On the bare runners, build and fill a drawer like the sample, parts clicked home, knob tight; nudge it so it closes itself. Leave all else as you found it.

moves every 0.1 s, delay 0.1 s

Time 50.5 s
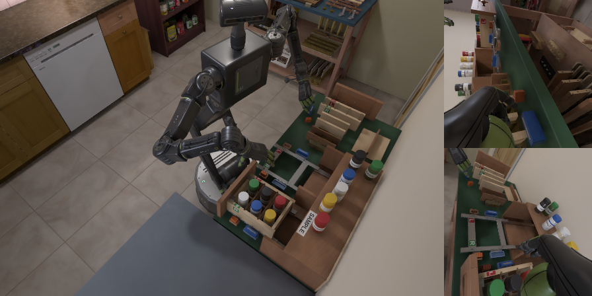C553 R529740413500600500597500522096t515488623i521606624m504606625r487607622l472604602e444730419 L621797546563571468543502590050t515498624i515409625m506456574r490460566l478460559e584712636

L502508498500500500500t500495500i500505500e531489488
L502506500t500496500i500505500e522491491
L501502501t500496500i500505500e508497496
Lt500496500i500505500
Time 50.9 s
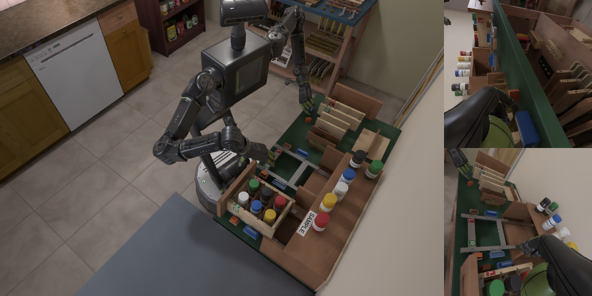C553 R530740413500600500597500522096t515488623i521606624m504606625r487607622l472604602e444730419 L622800545563571469543502590042t515493624i515416625m506456574r490460566l478460559e593709632

Lt500496500i500505500
Lt500496500i500505500
Lt500496500i500505500
Lt500501500i500501500
Lt500491499i501509499m500500499r500500499
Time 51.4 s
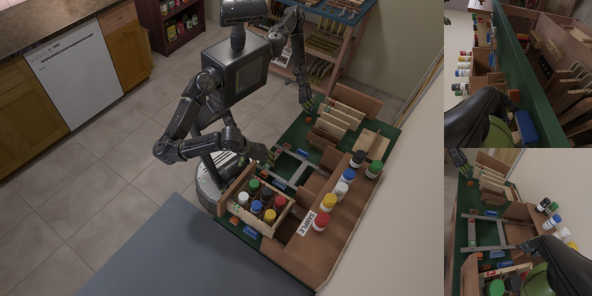C553 R529740413500600500597500522096t515488623i521606624m504606625r487607622l472604602e444730419 L622800546563571469543502590037t515490625i515421625m506456574r490460566l478460559e593709632

Lt501481498i502518497m500500497r500500497l501500498
L500498500t502473495i503525494
L500492500m500500497r500500497l501499497
L500483500t501473495i502527494m500500497r500500497
L498473498500501500500i502527494m500500497l501500498
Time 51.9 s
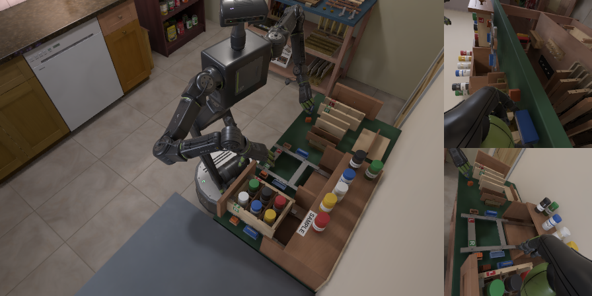C553 R529740413500600500597500522096t515488623i521606624m504606625r487607622l472604602e444730419 L622798546563571469543502590033t516487624i516422625m506456571r490460563l479460556e591707633

L494467493500503499500m500500497r500500497l500500498
L485472483500508499500m500500497l500500498
L477480473500514500500
L473489466500517500500m500500497r500499497l500499498
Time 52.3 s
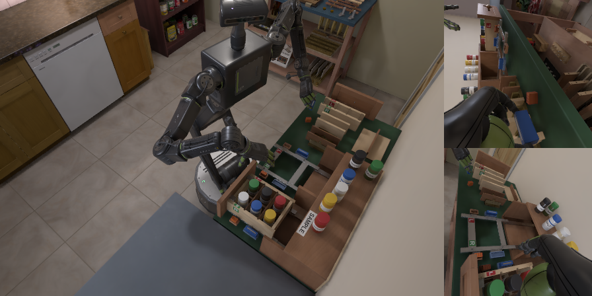C553 R529740414500600500597500522096t515488623i521606624m504606625r487607622l472604602e444730419 L617786540561571463550502586033t515487624i514423625m506456567r490460560l479460554e591701633

L471495464500518500500
L470497463499519500500
L469498463499518500500m500499498r500499499l500499498
L473498466499516500500
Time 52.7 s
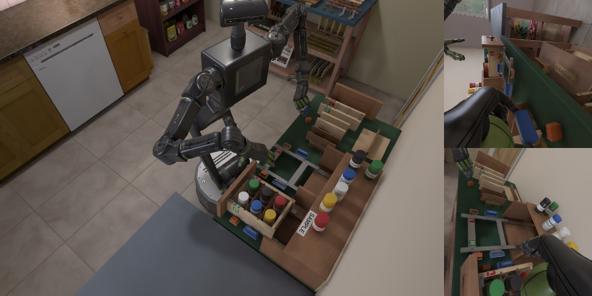C553 R529740413500600500597500522096t515488623i521606624m504606625r487607622l472604602e444730419 L605784525549570448572502570033t515487624i514423625m506456564r490459557l478459552e600711628

L478498470500514500500e536511473
L480499473500514500500t501473495r500499499e544497464
L481498473500513500500
L482498472500513500500
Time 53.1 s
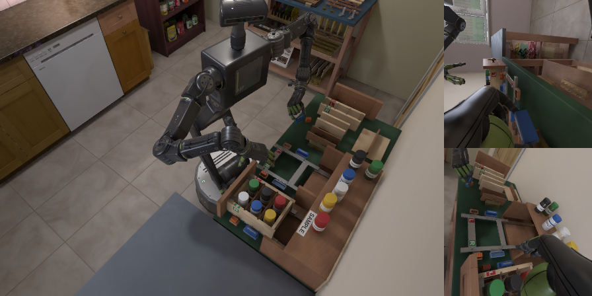C553 R529740413500600500597500522096t515488623i521606624m504606625r487607622l472604602e444730419 L595783512537570439585501553034t515487624i514423625m506455563r490458556l478458551e617712614

L481498470499513500500
L478498464499515501500
L477497459499518500500
L479496456499519500500
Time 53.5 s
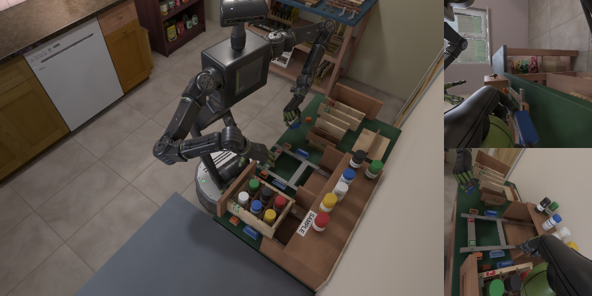C553 R530740413500600500597500522096t515488623i521606624m504606625r487607622l472604602e444730419 L586783497523570432594501533034t515487624i514423625m506455563r490458556l478458551e632710589

L480496455500518500500
L482497454500518500500
L483497453499519500500
L485497452499519499500
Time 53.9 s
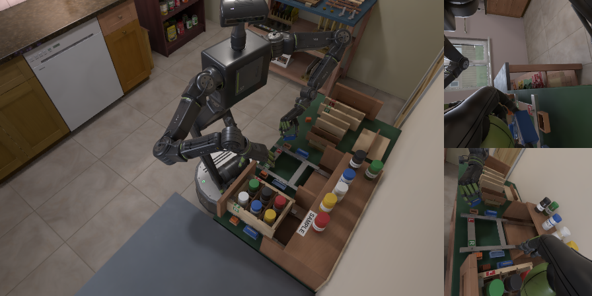C553 R530741413500600500597500522096t515488623i521606624m504606625r487607622l472604602e444730419 L577782477504570428600501506034t515487624i514423625m506455563r490458556l478458551e637701554

L486496451499519499500
L487496449500518500500
L489497448499518500500e471490439
L490497448499518500500e472506448
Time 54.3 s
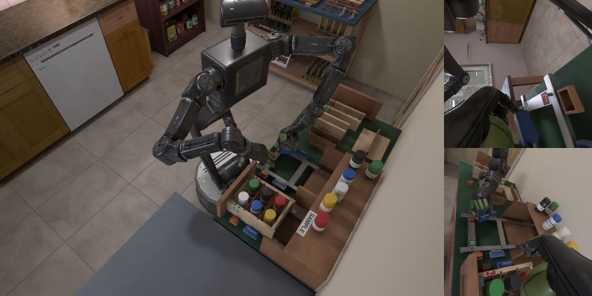C553 R529741413500600500597500522096t515488623i521606624m504606625r487607622l472604602e444730419 L571781455484570430598501479034t515487624i514423625m506455563r490458556l478458551e627692523

L490497449499518500500e474518455
L491497449499518500500e472527457
L492498451499517499500e470534460
L493501458500515499500e470539466
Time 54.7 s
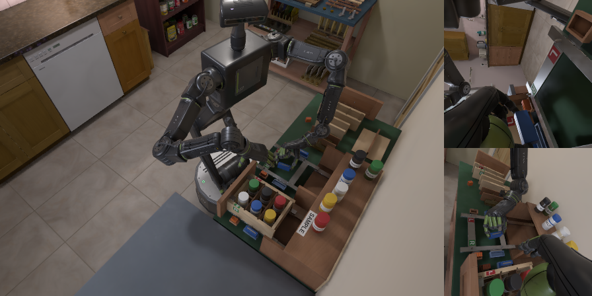C553 R529741413500600500597500522096t515488623i521606624m504606625r487607622l472604602e444730419 L566780432465569437588500452034t515487624i514423625m506455563r490458556l478458551e615702505

L495503464500512499500e467541472
L497509478499507500500e474536481
L500513492499502500500e486526492
L502511500e495515499
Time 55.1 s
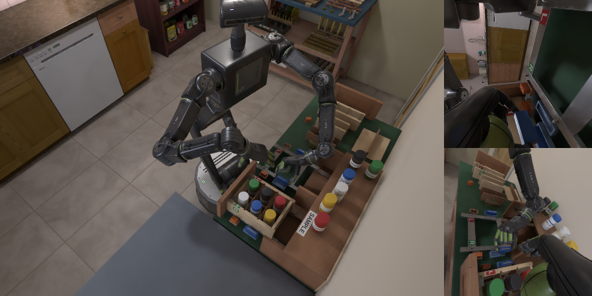C553 R529741413500600501597500522096t515488623i521606624m504606625r487607622l472604602e444730419 L563783419456570443579500439034t515487624i514423625m506455563r490458556l478458551e605716497

Le499507501
hold
hold
hold
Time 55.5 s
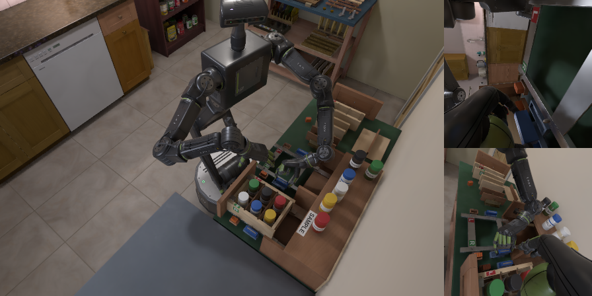C553 R529741413500600501597500522096t515488623i521606624m504606625r487607622l472604602e444730419 L564786419457569442580500440034t515487624i514423625m506455563r490458556l478458551e605718497

hold
L500498502
L500498503
L500498503
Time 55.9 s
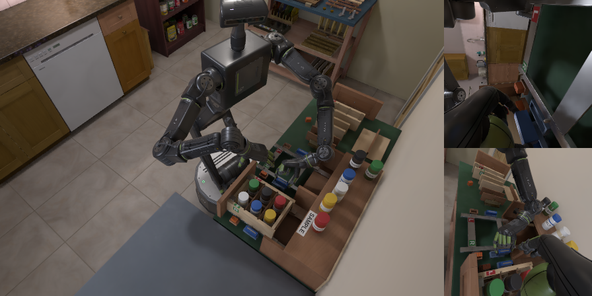C553 R529741413500600501597500522096t515488623i521606624m504606625r487607622l472604602e444730419 L564785419457569442580500440034t515487624i514423625m506455563r490458556l478458551e605718497

hold
hold
L498504502500501500500
L498509502500502501500
L498510502500502501500
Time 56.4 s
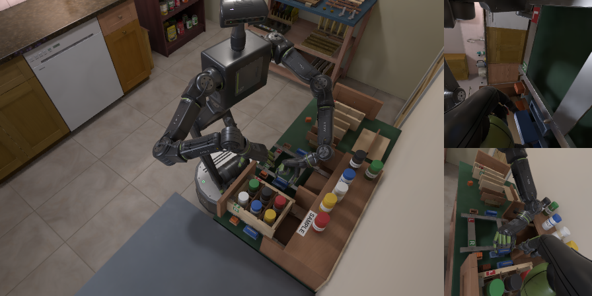C553 R529741413500600501597500522096t515488623i521606624m504606625r487607622l472604602e444730419 L563787420456569443579500439034t515487624i514423625m506455563r490458556l478458551e604720497

L499508501e493515497
L499507502500501500500e494514499
L500506502e494511498
Le495506498
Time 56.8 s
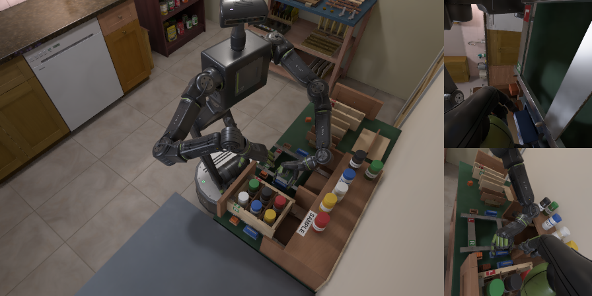C553 R529740413500600501597500522096t515488623i521606624m504606625r487607622l472604602e444730419 L563790420454569444578501438034t513487624i514423625m506455563r490458556l478458551e602724497

L500504502
hold
hold
L500497502
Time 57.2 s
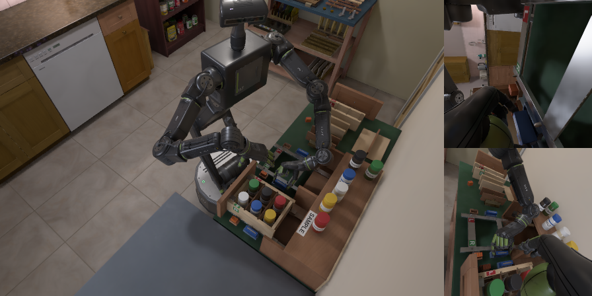C553 R529741413500600501597500522096t515488623i521606624m504606625r487607622l472604602e444730419 L563790420454569444578501438034t513487624i513423625m506455563r490458556l478458551e602724496

L500490502e505499503
L500484502e508498505
L500482502e507496504
L500487502e503497502
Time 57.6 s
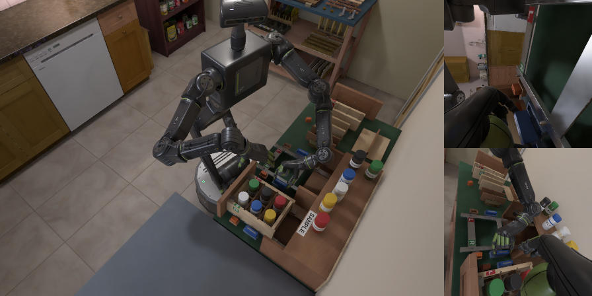C553 R529741413500600501597500522096t515488623i521606624m504606625r487607622l472604602e444730419 L563786420455569444578501438034t514487624i514423625m506455563r490458556l478458551e605723498

L500494502
hold
hold
L499505504500498500500
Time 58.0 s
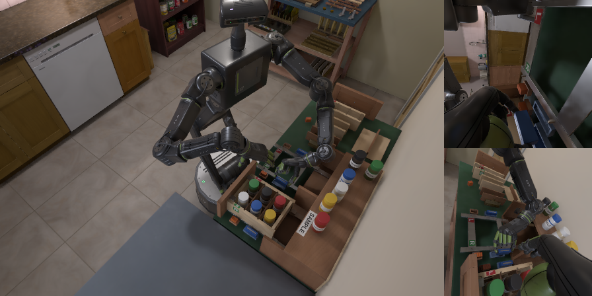C553 R529741413500600501597500522096t515488623i521606624m504606625r487607622l472604602e444730419 L563784420455569444578500438034t514487624i514423625m506455563r490458556l478458551e606722499

L498510506500497499500
L499512507501496499500
L499511505
L499510503500498500500
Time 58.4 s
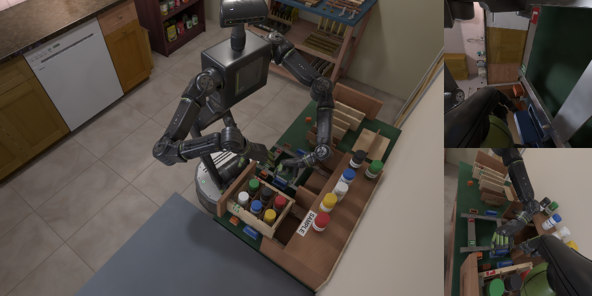C553 R529741413500600501597500522096t515488623i521606624m504606625r487607622l472604602e444730419 L563788421458570443581500441034t514487624i514423625m506455563r490458556l478458551e607724501

L499507502
hold
Lt507473495r499499500
L500502501
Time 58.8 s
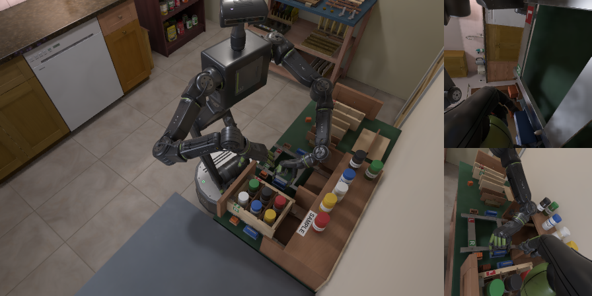C553 R529740413500600500597500522096t515488623i521606624m504606625r487607622l472604602e444730419 L563791422459570442581500442033t510487624i515422625m506455563r490458556l478458551e607725501

hold
L500500501
L500494501
L500487501t509473495
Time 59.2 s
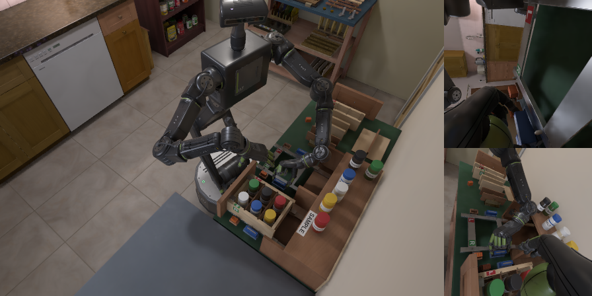C553 R529741413500600501597500522096t515488623i521606624m504606625r487607622l472604602e444730419 L562790421459570442581500442034t513487624i515422625m506455563r489457556l478458551e608725501

L500482501
L499481502t502473495
L500488502
L500495502
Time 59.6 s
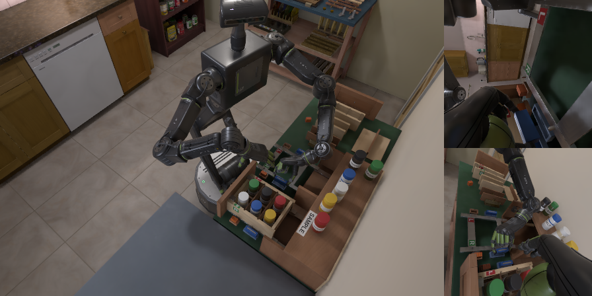C553 R529740413500600501597500522096t515488623i521606624m504606625r487607622l472604602e444730419 L562784421459570442581500442034t518487624i514423625m506455563r489457556l478458551e610721502

hold
hold
L500500502498501502500t499473495
L500501502496501504500
L501502502494501507500
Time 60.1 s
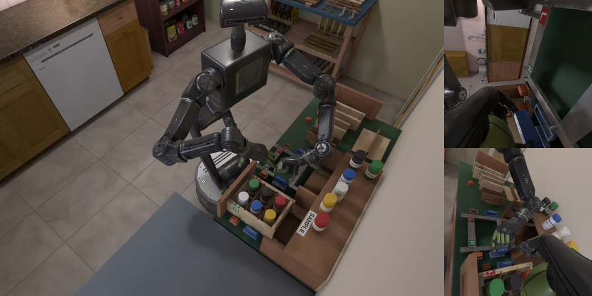C553 R529741413500600501597500522096t515488623i521606624m504606625r487607622l472604602e444730419 L562784421457568441581501441034t517487624i514423625m506455563r489457556l478458551e610722502

L501503502492502509500
L500505503491502510500
L500506503491502510500
L499507503493502507500
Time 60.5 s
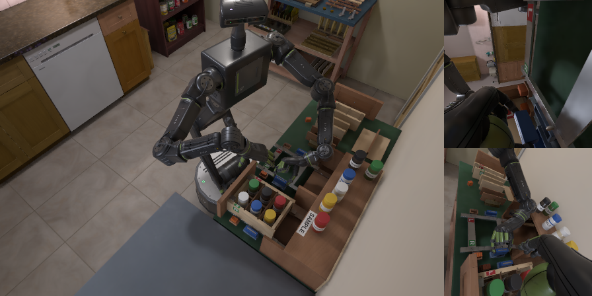C553 R529741413500600501597500522096t515488623i521606624m504606625r487607622l472604602e444730419 L562785421447555435579505439034t516487624i514423625m506455563r489457556l478458551e610731505

L499507502495501504500
hold
L500500502
hold
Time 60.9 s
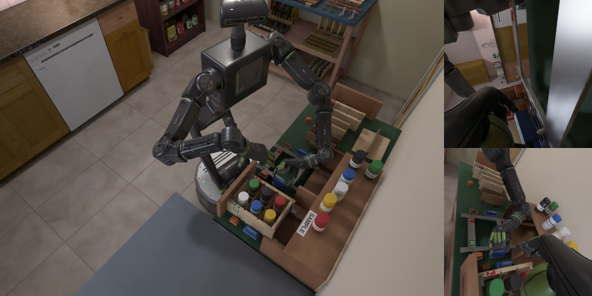C553 R529741413500600501597500522096t515488623i521606624m504606625r487607622l472604602e444730419 L562788422443548433578505438034t516487624i514423625m506455563r489457556l478458551e609734505

hold
L500499501502500498500t499473495
L500499501503500496500
L499499500505500493500
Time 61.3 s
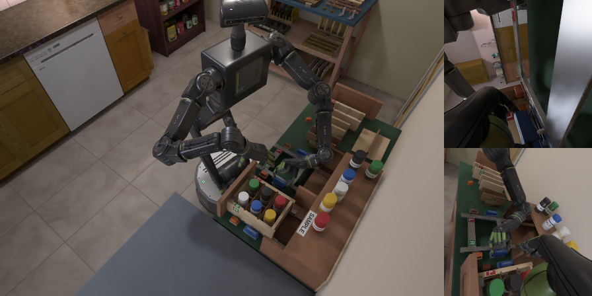C553 R529741413500600501597500522096t515488623i521606624m504606625r487607622l472604602e444730419 L562788422445551434578504438034t515487624i514422625m506455563r489457556l478458551e608733505

L498499501507500491500
L498500501506500492500
L499502501503500494500
L500504501
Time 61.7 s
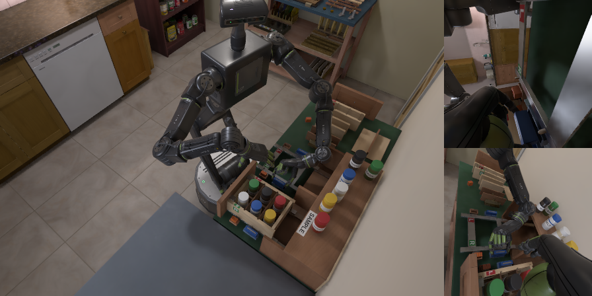C553 R529741413500600501597500522096t515488623i521606624m504606625r487607622l472604602e444730419 L562789421451562439578501438034t514487624i514422625m506455563r489457556l478458551e608729502

L500505502
hold
hold
hold
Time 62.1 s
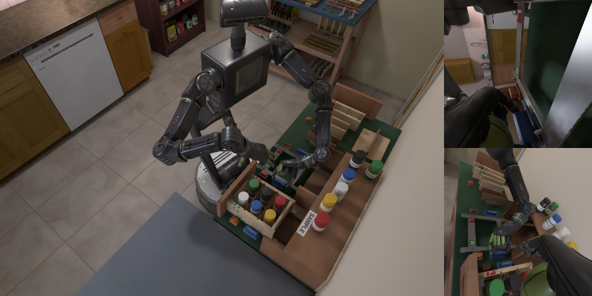C553 R529740413500600500597500522096t515488623i521606624m504606625r487607622l472604602e444730419 L562790422451562439579500438034t513487624i513423625m506455563r489457556l478458551e607729502

L499495501
L499487501
L500482501500500500500
L500482502t503473495
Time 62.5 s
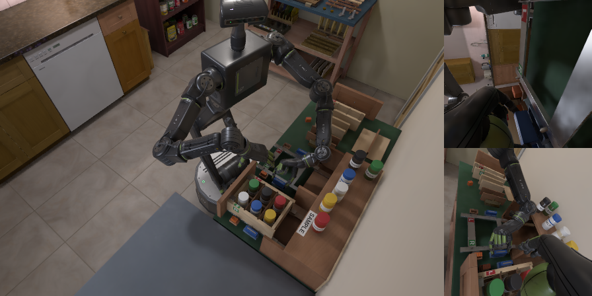C553 R529741413500600501597500522096t515488623i521606624m504606625r487607622l472604602e444730419 L561786421451562439578500438034t513487624i514423625m506455563r489457556l478458551e609727502

L500488502
hold
L500498502
hold
hold
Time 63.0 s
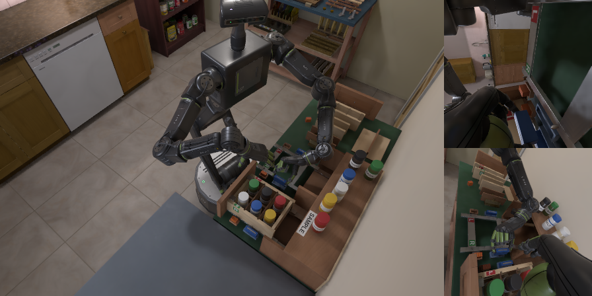C553 R529741413500600501597500522096t515488623i521606624m504606625r487607622l472604602e444730419 L562783421451562439578501438034t514487624i514423625m506455563r489457556l478458551e610725503

L500500502501500499500
L500501502503500498500
L501503501505499497500
L501504501506499496500
L501506502505499497500
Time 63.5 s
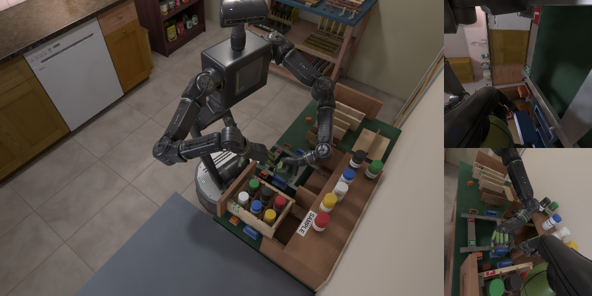C553 R529741413500600501597500522096t515488623i521606624m504606625r487607622l472604602e444730419 L562785422454567442579501439034t514487624i514423625m506455563r489457556l478458551e608724501

L500508502503499498500
L500506502
hold
hold
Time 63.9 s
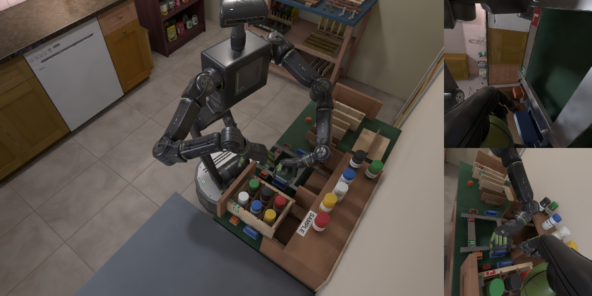C553 R529741413500600501597500522096t515488623i521606624m504606625r487607622l472604602e444730419 L562788422456571445580502439034t514487624i514423625m506455563r489457556l478458551e607725500

hold
L502501502500501500500
L503503502500502501500
L501505502
L500505502
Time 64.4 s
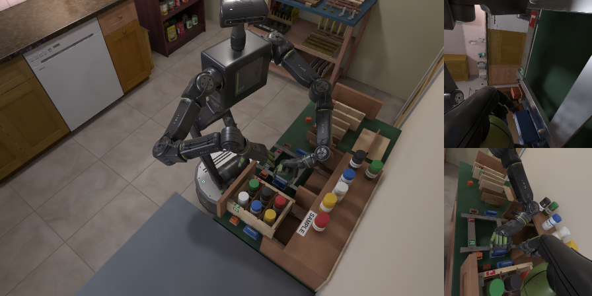C553 R529741413500600501597500522096t515488623i521606624m504606625r487607622l472604602e444730419 L563789422455570445579502438034t514487624i514423625m506455563r489457556l478458551e605726499

L500504502
hold
hold
L501498502
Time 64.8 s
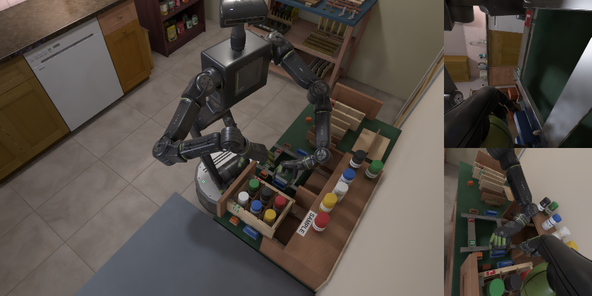C553 R529741413500600501597500522096t515488623i521606624m504606625r487607622l472604602e444730419 L562791422454570445578503438034t514487624i514422625m506455563r489457556l478458551e605727499

L501499502t504468493i505532491
L501502502t505456486i507542484
L501506502t505455485i506544483
L501509502t506454484i507545481
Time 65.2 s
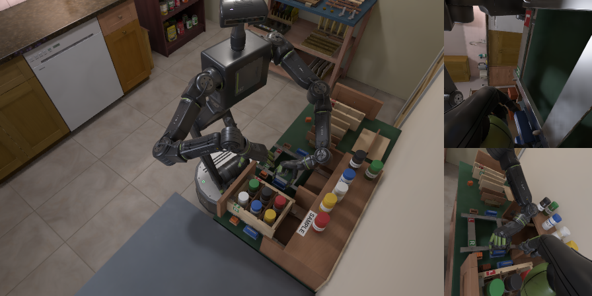C553 R529741413500600501597500522096t515488623i521606624m504606625r487607622l472604602e444730419 L563791422454570445578503438033t514486624i514422625m506455563r489457556l478458551e604728499

L500512502i508546482
L500516503
L499518504t507456485e491516499
hold
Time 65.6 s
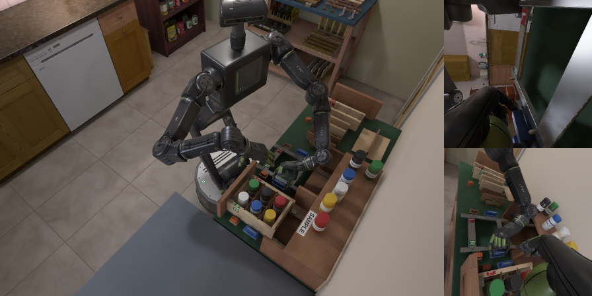C553 R529740413500600500597500522096t515488623i521606624m504606625r487607622l472604602e444730419 L563793421454569444579503439031t510483623i513419625m506455563r489457556l478458551e603730499

hold
L498511504
L498506504
L498501504
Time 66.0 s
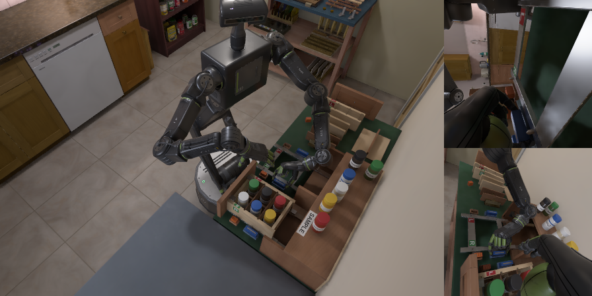C553 R529741413500600501597500522096t515488623i521606624m504606625r487607622l472604602e444730419 L563793421454569444579503439031t509482623i513418625m506455563r489457556l478458551e603731499

L498498504
L498498504
hold
hold
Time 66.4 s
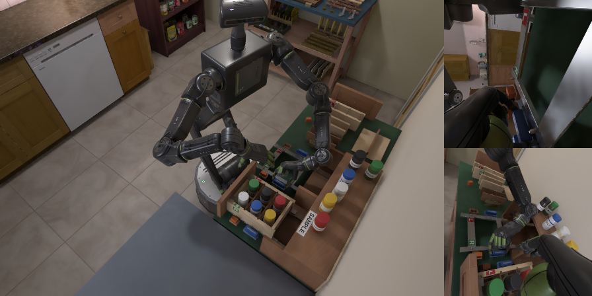C553 R529741413500600501598500522096t515488623i521606624m504606625r487607622l472604602e444730419 L563792421455570445579503439031t512483624i514419625m506455563r489457556l478458551e604729500

L499499504t503477495i504526495
L499498504t500499500i500499500
Lt500502500i500497500
Lt499503500i499495500
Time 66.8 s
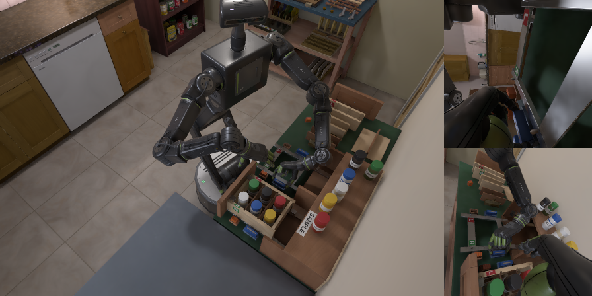C553 R529741413500600501598500522096t515488623i521606624m504606625r487607622l472604602e444730419 L563792422455570445579502438035t512486624i514418625m506455563r489457556l478458551e605729500

Lt501512499i500490500m500501503r500501502l500501501
L499498502t503512500i501492500m500501507r500502504l501503503
Lt503508500i501498500m500502508r500501503l500501504
Lt502501500m500501507r500501506l501502504
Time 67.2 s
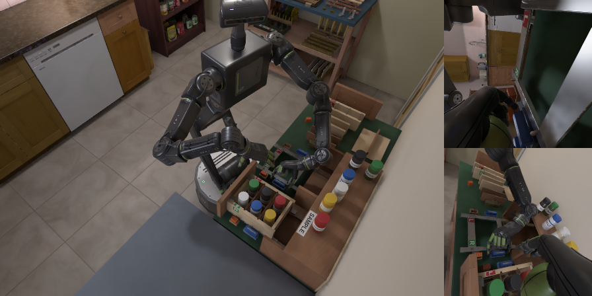C553 R529740413500600501597500522096t515488623i521606624m504606625r487607622l472604602e444730419 L563792422455570445578503438050t514497624i514409625m506456569r490459559l478460553e605729500

Lt501497500m500500505l501501506
L500498502r500501505
hold
L500497502r500500502
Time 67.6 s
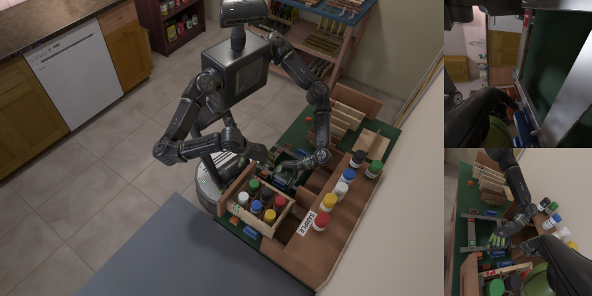C553 R529741413500600501597500522096t515488623i521606624m504606625r487607622l472604602e444730419 L563792422455570445578503438046t515495624i515412625m506457574r490460565l479461559e605729500

L500490501
L500481501499500500500
L500471504498498500500
L499465508496496500500
